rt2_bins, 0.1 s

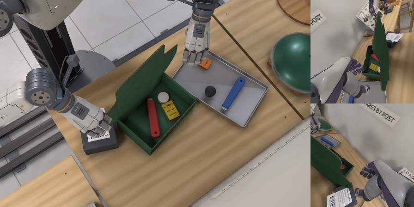R 422 -243 283, -1 17 -98, 100 7 0, 44, tips 15 18 124, 21 77 125, 4 76 125, -12 77 122, -28 79 109. L 509 117 244, -7 -2 -100, -50 87 2, 47, tips 15 -16 124, 21 -78 126, 4 -78 126, -12 -78 122, -27 -80 110. Base. Camera 701 -423 1238, -16 31 -94, 82 57 5

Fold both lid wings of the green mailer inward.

0 128 128 128 128 128 128 138 128 128 128 128 128 128 128 128 128 128 128 128 128 128 128 124 129 132 127 129 142 130 128 128 128 128 128 128 128 128 128 128 128 128 128 128 128 128 128 128
